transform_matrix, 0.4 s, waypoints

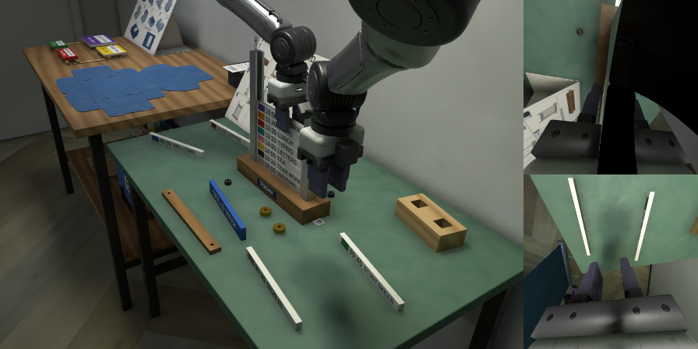R 354 -312 940, 0 0 -100, 100 0 0, 30. L 475 -34 921, 1 0 -100, -100 1 -1, 32. Camera -94 -813 1337, 46 73 -50, 85 -53 1
right matrix: 0.002 1.000 -0.003 0.354 1.000 -0.002 0.002 -0.312 0.002 -0.003 -1.000 0.940; gripper: 0.030
left matrix: -0.010 -1.000 0.007 0.475 -1.000 0.010 -0.004 -0.034 0.004 -0.007 -1.000 0.921; gripper: 0.032

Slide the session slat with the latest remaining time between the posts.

right matrix: 0.068 0.998 -0.015 0.383 0.991 -0.069 -0.118 -0.334 -0.119 -0.007 -0.993 0.903
left matrix: -0.010 -1.000 0.007 0.447 -1.000 0.010 -0.004 -0.034 0.004 -0.007 -1.000 0.961
